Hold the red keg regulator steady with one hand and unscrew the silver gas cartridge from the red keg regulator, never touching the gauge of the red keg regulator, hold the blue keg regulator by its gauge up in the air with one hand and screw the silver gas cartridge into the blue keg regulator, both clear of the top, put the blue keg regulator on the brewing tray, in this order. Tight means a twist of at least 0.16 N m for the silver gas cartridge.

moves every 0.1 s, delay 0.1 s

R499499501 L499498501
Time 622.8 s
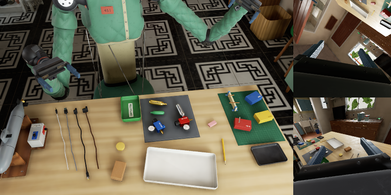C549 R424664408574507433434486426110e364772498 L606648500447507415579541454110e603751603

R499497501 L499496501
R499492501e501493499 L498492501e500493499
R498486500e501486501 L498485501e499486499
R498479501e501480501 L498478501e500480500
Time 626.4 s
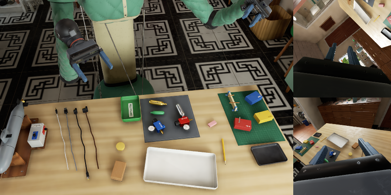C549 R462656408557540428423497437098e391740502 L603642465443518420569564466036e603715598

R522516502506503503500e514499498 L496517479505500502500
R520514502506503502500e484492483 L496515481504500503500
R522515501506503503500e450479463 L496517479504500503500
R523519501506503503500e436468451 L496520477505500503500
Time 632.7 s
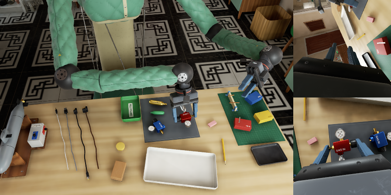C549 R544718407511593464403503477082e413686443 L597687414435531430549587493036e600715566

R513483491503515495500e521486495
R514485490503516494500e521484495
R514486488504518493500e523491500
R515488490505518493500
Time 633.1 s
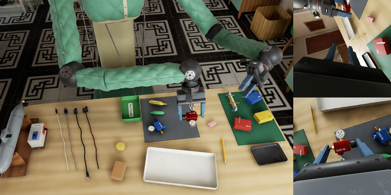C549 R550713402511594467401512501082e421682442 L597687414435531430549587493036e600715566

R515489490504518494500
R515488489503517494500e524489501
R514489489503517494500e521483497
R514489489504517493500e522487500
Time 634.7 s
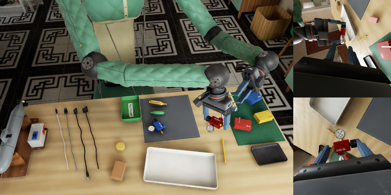C549 R570702387514596474435528571082e444671444 L591690407436531430549587494036e597717561

L492501493500500500500
L495500497
L497499499
hold
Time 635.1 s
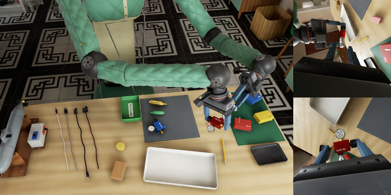C549 R570702387514596474436528571082e444670444 L589691405435531430549587494036e596717559

hold
hold
L496499498486506485497e493504490
L492501494472512470500
L489503491466515464500
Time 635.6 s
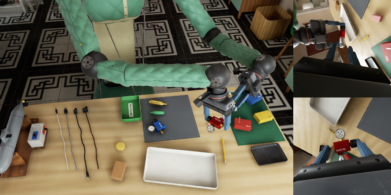C549 R570702387514596474436528571082e444671444 L588692404436531430560577479034e594719558

L490502490466516463500
L489503491466516462500e492501486
L489503491466516463500e491502486
L489503491466516463500e492502486
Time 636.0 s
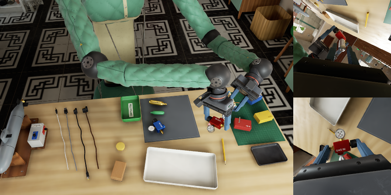C549 R570702387514596474436528571082e444670444 L584694400436531429577516438033e592719554

L491502491466516462500e495500487
L492501493466516463500e495499488
L492501493466516463500e496499488
L492501494467516463500e496499488
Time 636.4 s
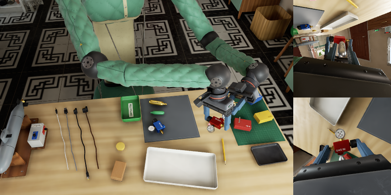C549 R570702387514596474436528571082e444670444 L581695396436530429549445432033e591719552

L492501494467516462500e496499489
L493501494466516462500e497499489
L494501495466516462500e497499490
L494500496466516462500e497499491
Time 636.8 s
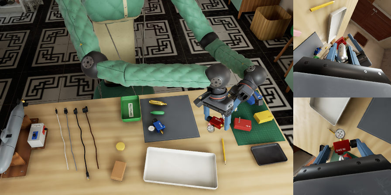C549 R570702387514596474436528571082e444671444 L578697393436531429493406465033e590719550

L494499497468515465500
L496500499480510478500
hold
hold
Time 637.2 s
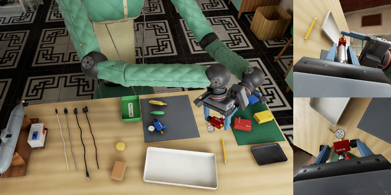C549 R570702387514596474436528571082e444670444 L576697392436531429453412505033e590719549

L499497500500500500500
hold
L499498501500500500467
hold
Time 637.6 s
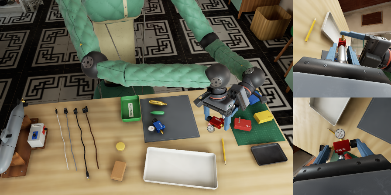C549 R570702387514596474436528571082e444670444 L576697391436530430453412505033e590719549

hold
hold
L499498501501499501500
L499498501506497506500
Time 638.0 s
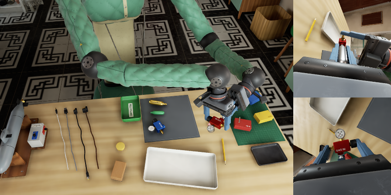C549 R570702387514596474436528571082e444670444 L576697392436530430453412505021e590719549

L499498501512494513500
R499498501499501499500 L499498501519491521500
L499498501524488527500e495501492
L499497500529486532500
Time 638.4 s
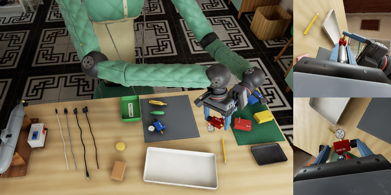C549 R570702387514596475436528571082e444670444 L577698392436531430474405482021e590719549

L498497500533484536500e494502492
L499497501534483538500
L499498501535482539500
L499497501535483539500e494501493
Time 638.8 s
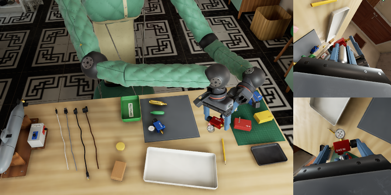C549 R570702387514596474436529571082e444671444 L577697392436531430531426440021e589720549

L499497500535483539500
R498498501 L499498500535482539500
L499498501535482539500e493503493
L499498501535482539500
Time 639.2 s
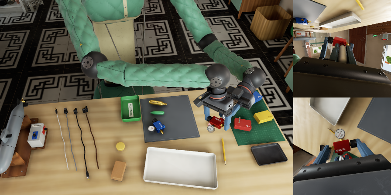C549 R570702387514596474436529571082e444671444 L577697392436531430572493431021e587721548

L499497500535482539500
L499497500535482539500e493502492
L500498500536482539500
R499498501500501500500 L499498500535483538500
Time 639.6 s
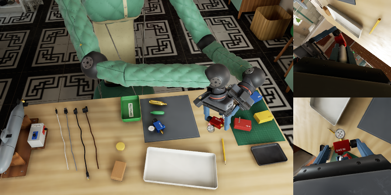C549 R570702387514596474436529571082e444671444 L576697392436531430568564466021e585722547

L500498500536482539500e492502492
L499498501536482539500
L499498501536482539500
L499498501536482539500e492503493
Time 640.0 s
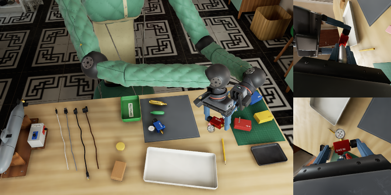C549 R570702387514596474436529571082e444671444 L577697392435531430521595522021e583723546

L499498500535482538500
R498498501 L499498500536482539500
L499498501536482539500e491502492
L500498501535482538500
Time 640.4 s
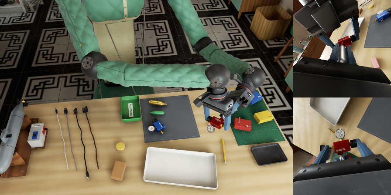C549 R570702387514596474436529572082e444671444 L577697392435531430461565565021e580724545

L500498501535482538500
L500498502535482539500e491503492
L501497502535482539500
L501497502535483539500e490502491
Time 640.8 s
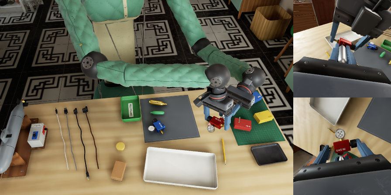C549 R570702387514596474436529571082e444671444 L577697392436530430425495566021e577726543

L501497502533484536500
L500497502521489523500
hold
L500497502501499501500
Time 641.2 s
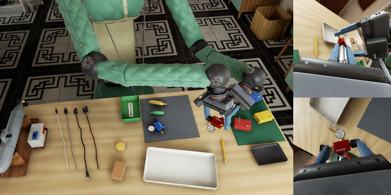C549 R570702387514596474436529571082e444671444 L577697392436531430429442540021e575727542

hold
L499498501500500500500
hold
hold
hold
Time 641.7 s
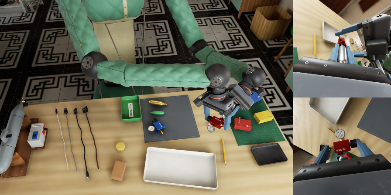C549 R570702387514596474436529572082e444671444 L577697392436531430429441539021e575727542

L499498501500500500500
hold
hold
hold
L499498501500500499510
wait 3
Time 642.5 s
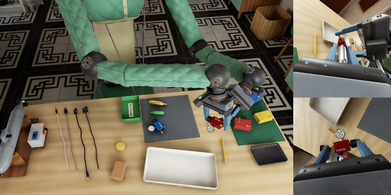C549 R570702387514596474437529572082e444671444 L577697392436531430429441539031e575726542

L499498501499500500500
L499497502490504490500
L500497502478510476500
L501497502470514466500
L500498501466516463500e507495498
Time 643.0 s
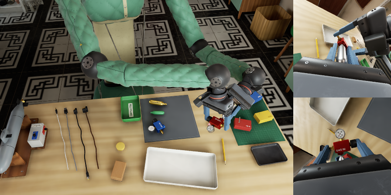C549 R570702387514596474437529572082e444671444 L577697392436531430423468556031e578725544

L498498501464517461500
L498498500464517460500
L499498501465516460500e505495497
L499498501465516461500
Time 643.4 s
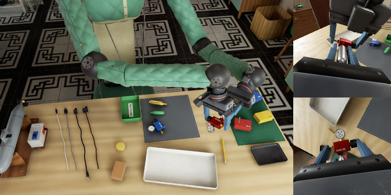C549 R570702387514596474437529572082e444671444 L577697392436531429443544570031e581724545

L498499501465517461500
L499498501464518460500e505496496
L499498501464517461500
L498498500465517461500
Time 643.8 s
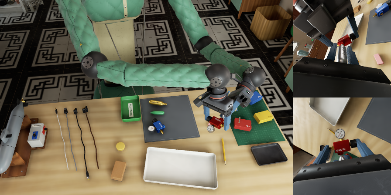C549 R570702387514596474437529572082e444671444 L577697392436531430499591541031e583723546

L499498500464517460500
L499498501464517460500e502497496
L499498501464517461500
L498498501465517461500
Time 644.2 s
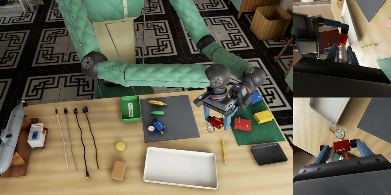C549 R570702387514596474437529572082e444671444 L577697392436531429556581485031e585722547

L499498501465517461500e502497496
L499498501464517461500
L498498500464517461500
L499498500464517460500e502497495
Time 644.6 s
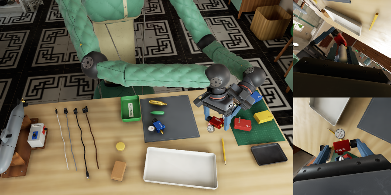C549 R570702387514596474437529572082e444671444 L577697392436530429577520439031e587721548

L499498501464517460500
L498498501465517461500
L499498501464517460500e500497495
L499498500464517461500
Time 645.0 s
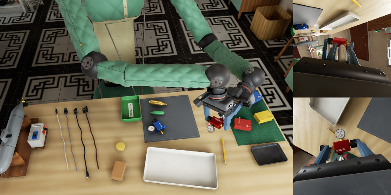C549 R570702387514596474437529572082e444671444 L577697392436531429550446432031e589720549

L498498500464518460500
L499498501465517460500e501498494
L499498501464517461500
L498498501464517461500
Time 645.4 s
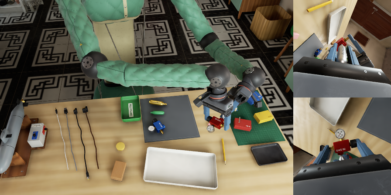C549 R570702387514596474437529572082e444671444 L577697392436531429491406467031e589719549

L499498500470514467500
L499498501485507483500
hold
hold
